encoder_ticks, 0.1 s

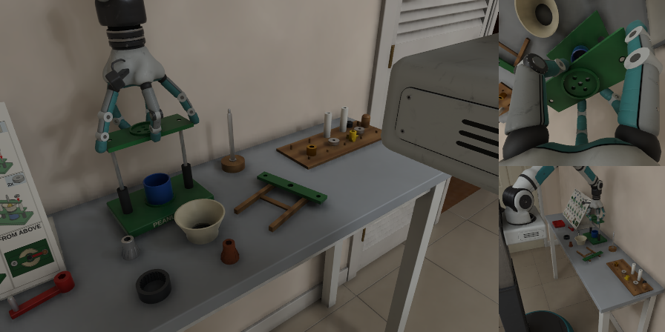R joints -27 51 80 0 49 23, 622 293 1033, 0 0 -100, 100 7 0, 69, tips 0 -44 147, 93 -30 144, 24 34 146, -24 34 146, -90 -30 144. Torso joints 863. Base. Camera -6 458 1288, 74 -46 -49, -55 -83 -4
1736,2630,2954,2048,2606,2313,69,0,-44,147,93,-30,144,24,34,146,-24,34,146,-90,-30,144,863,0,0,2048

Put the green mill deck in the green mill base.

1736,2637,2952,2049,2602,2313,54,0,-20,138,91,-29,145,21,15,141,-20,14,140,-89,-29,145,863,0,0,2048
